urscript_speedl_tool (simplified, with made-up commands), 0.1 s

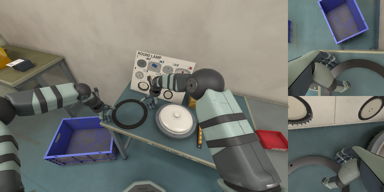R 8 566 463, -75 66 -7, 65 75 13, 56, tips 12 5 104, 18 73 105, 3 73 105, -11 74 102. L -198 566 388, 62 66 42, 59 -75 31, 56, tips 13 -5 104, 17 -74 105, 3 -73 105, -10 -74 102. Base. Camera 1455, 0 73 68, 100 0 0

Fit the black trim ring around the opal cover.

right: speedl(in_tool([-0.005, -0.002, 0.020, 0.00, 0.00, 0.00]), a=5)
right: rq_move(77)
right: set_thumb([0.000, 0.000, 0.000])
right: set_index([0.000, 0.000, 0.000])
right: set_middle([0.000, 0.000, 0.000])
right: set_ring([0.000, 0.000, 0.000])
left: speedl(in_tool([-0.006, 0.001, 0.018, 0.00, 0.00, 0.00]), a=5)
left: rq_move(78)
left: set_thumb([0.000, 0.000, 0.000])
left: set_index([0.000, 0.000, 0.000])
left: set_middle([0.000, 0.000, 0.000])
left: set_ring([0.000, 0.000, 0.000])
set_base([0.000, 0.000, 0.00])
